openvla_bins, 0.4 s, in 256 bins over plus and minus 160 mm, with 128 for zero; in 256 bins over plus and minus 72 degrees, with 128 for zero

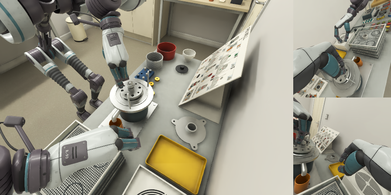R -64 125 364, 36 30 88, 89 -39 -23, 15, tips 21 40 153, 30 76 154, 6 75 154. L -96 -58 487, 3 69 73, -39 -66 64, 0, tips 21 -43 153, 24 -71 155, 9 -56 78. Base. Camera 540, 1 -63 -77

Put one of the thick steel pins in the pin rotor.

128 128 128 128 128 128 32 128 128 128 128 128 128 128 128 128 128 133 133 128 128 128 0 129 128 128 128 128 128 128 128 128 128 128 128
